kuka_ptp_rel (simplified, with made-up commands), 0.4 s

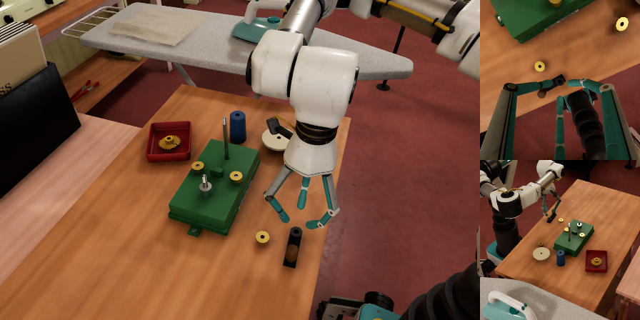R joints 108 21 -94 118 -82 85 57, 356 35 76, 0 0 -100, -77 -63 0, 36, tips 0 -24 200, 21 12 199, -21 12 199. Torso joints 244. Camera 286 424 598, 32 -64 -70, -90 -44 -1

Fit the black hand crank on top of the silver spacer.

PTP_REL {A1 -2.17, A2 -0.36, A3 -3.35, A4 0.11, A5 -3.73, A6 -2.77, A7 -0.49}
GRIP(36.3)
